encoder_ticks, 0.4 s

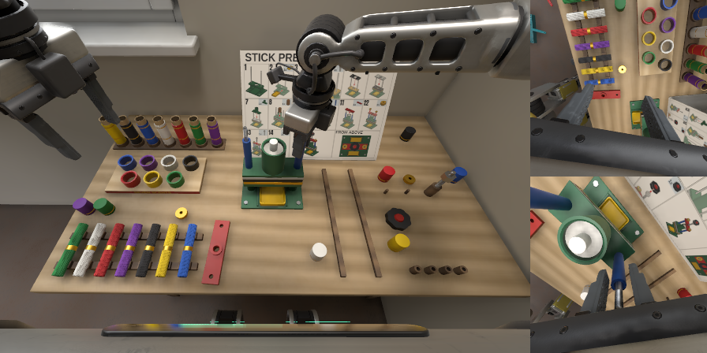R joints 95 27 -102 97 -87 79 10, 440 -80 184, 0 0 -100, 86 -51 0, 30. L joints 86 65 -66 123 -80 108 -51, 350 261 310, 0 0 -100, 94 -34 0, 69. Torso joints 434. Base. Head 0 55. Camera 112 0 536, 57 0 -82, 0 -100 0
3124,2352,882,3157,1055,2949,2167,30,3027,2785,1297,3442,1137,3281,1468,69,434,0,0,2048,2049,2674

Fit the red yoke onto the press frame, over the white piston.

3136,2355,891,3160,1066,2962,2167,30,3027,2785,1298,3442,1137,3281,1468,69,434,0,0,2048,2048,2674
